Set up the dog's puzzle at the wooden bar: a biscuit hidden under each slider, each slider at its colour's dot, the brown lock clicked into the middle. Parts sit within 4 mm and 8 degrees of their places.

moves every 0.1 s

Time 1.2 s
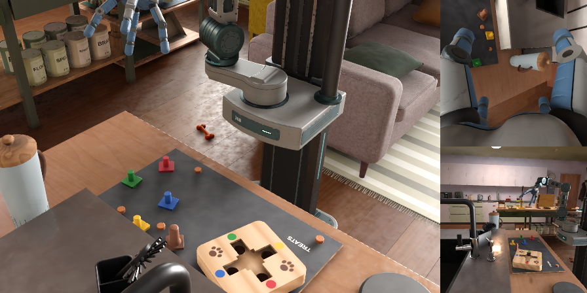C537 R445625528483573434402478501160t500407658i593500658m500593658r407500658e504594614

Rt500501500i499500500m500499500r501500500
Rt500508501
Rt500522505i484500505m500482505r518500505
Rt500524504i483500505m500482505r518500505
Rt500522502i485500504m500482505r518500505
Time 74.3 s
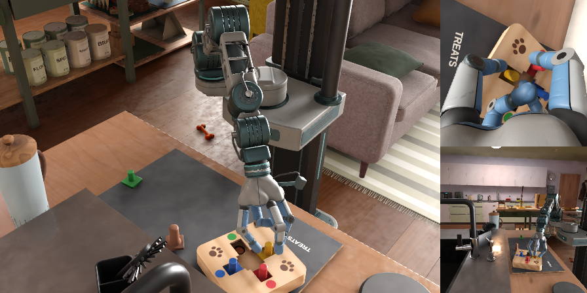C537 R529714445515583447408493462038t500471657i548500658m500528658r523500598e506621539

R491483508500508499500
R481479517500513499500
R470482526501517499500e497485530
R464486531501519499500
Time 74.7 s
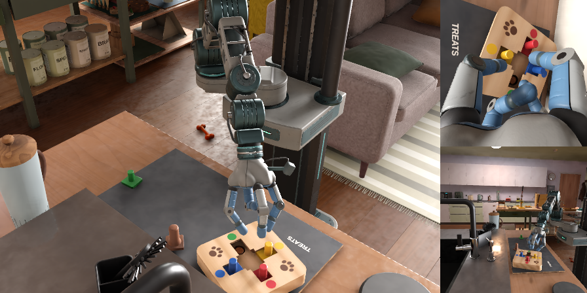C537 R520706453506583445402495482038t500471657i548500658m500528658r523500598e506615548

R461489534501519499500
R461495534501519499500
R460497533501520499500
R460498534501520499500
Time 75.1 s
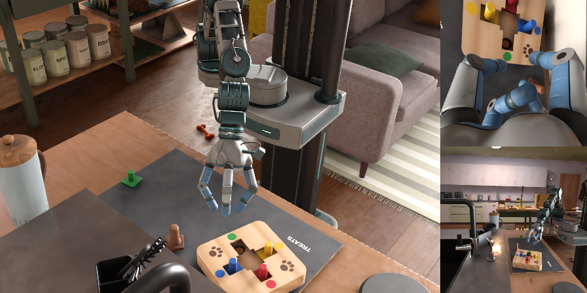C537 R503703467492584446401497510038t500471657i548500658m500528658r523500598e504609560

R460499534502520499500
R460500534502520499500
R460501533501520499500e497496521
R460501533501520499500e497497520
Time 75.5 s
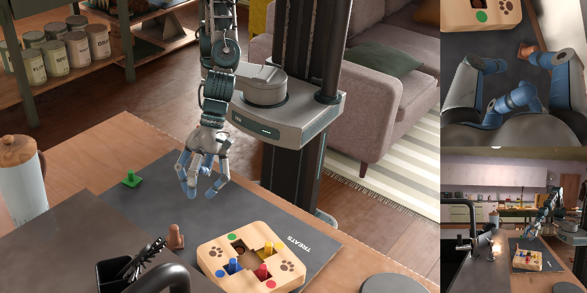C537 R486704482479585451407499538038t500471657i548500658m500528658r523500598e502605570

R460502534501520499500e496496517
R460503533501520499500e496497514
R460505533502520499500e496499512
R460505533502520499500
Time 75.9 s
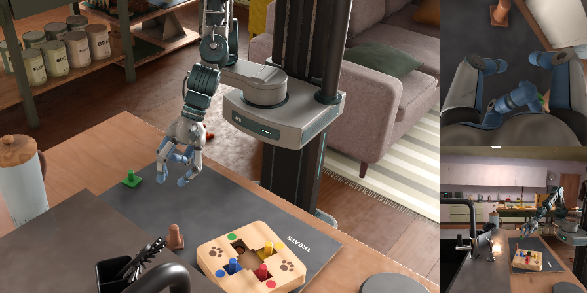C537 R469705496467586460422499563038t500471657i548500658m500528658r523500598e500604576

R460505532501520499500
R459507532501520499500
R460508533501520499500
R461509532501519499500
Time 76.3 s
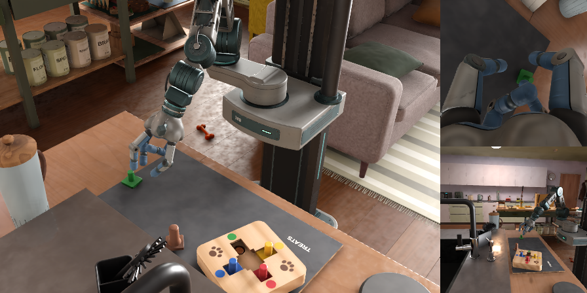C537 R452708510459587472443500582038t500471657i548500658m500528658r523500598e497604579

R465510529501518499500
R473512522501514499500
R482511514500510499500
R491507506500505500500
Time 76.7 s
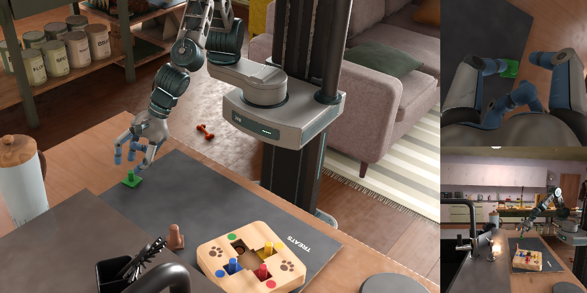C537 R442713519456588480459500591038t500471657i548500658m500528658r523500598e493606578

R497502502
hold
R501500500500500500500
hold
R499505499
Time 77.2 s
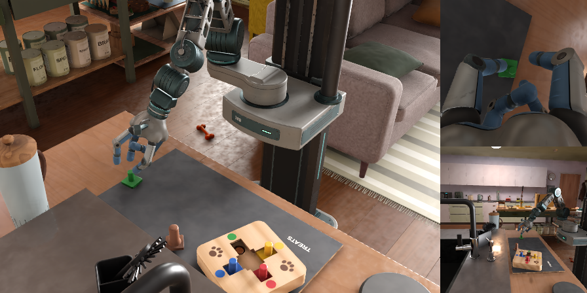C537 R441713519456588481460500592038t500471657i548500658m500528658r523500598e493607578

R495513499
R493518499
R494518500
R497513501e498509496
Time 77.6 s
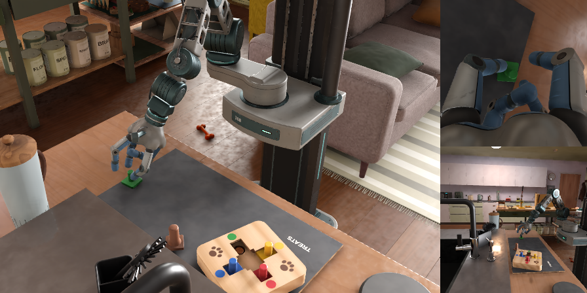C537 R439719519456588481460500592038t500471657i548500658m500528658r523500598e490610574

hold
hold
hold
hold
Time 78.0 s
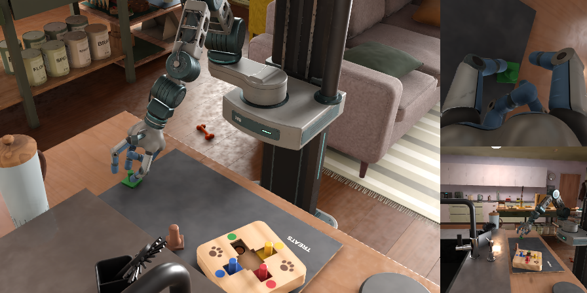C537 R439721519456588481460500592038t500471657i548500658m500528658r523500598e490611574

Rt500511500m500493501
hold
Rm500493501
Rm500493500
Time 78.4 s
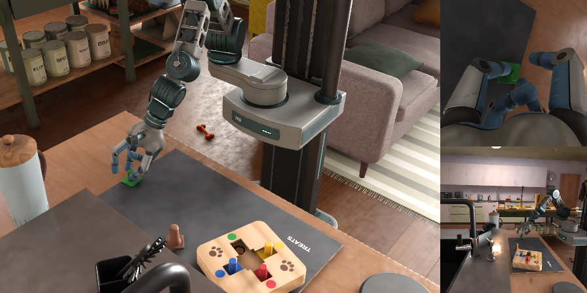C537 R439721519456588481460500592021t500481657i548500658m500522659r523500598e490611574

Rm500492499
Rm500491499
Rm500493499
Rm500490497
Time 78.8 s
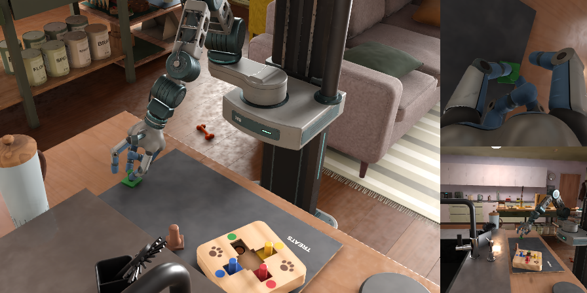C537 R439721519456588481460500592015t500481658i548500658m500515659r523500598e490611574

Rt500502500m500488496
Rt500503499m500486494
Rt500505498m500486493
Rt500508497m500489494
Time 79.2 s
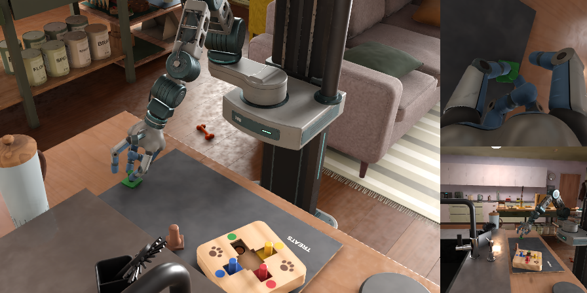C537 R439720519456588481460500592013t500480659i548500658m500512659r523500598e490611574

Rt500510496m500491495
R501496498500499500500
R504488496500497500500
R511479489500493500500
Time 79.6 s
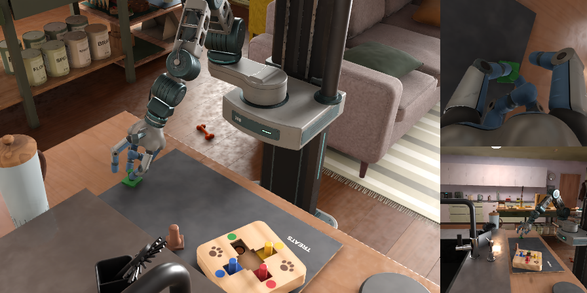C537 R440718518456588480458500591013t500482658i548500658m500514659r523500598e491610575

R521473479500489500500
R529472471500487500500
R534474466500486500500
R537476464500486500500
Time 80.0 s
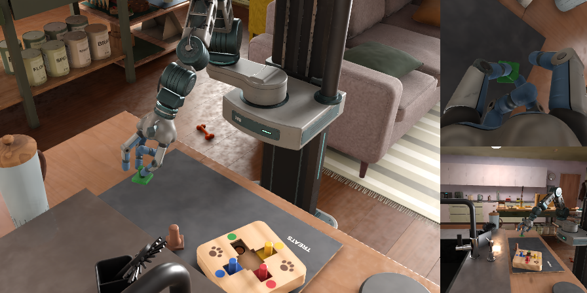C537 R451707507460588472443500582013t500482658i548500658m500514659r523500598e495605577

R538479463500485500500
R538482462500485500500
R538484461500485500500
R538485461500486500500e507503485
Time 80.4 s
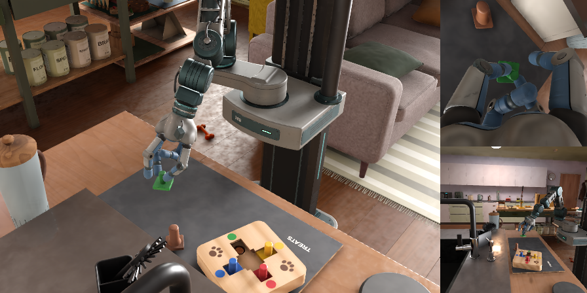C537 R467699491467588465427500568013t500482658i548500658m500514659r523500598e498604573

R539487461500486500500e508506484
R539489461500485500500
R539491460500485500500
R539492460500485500500
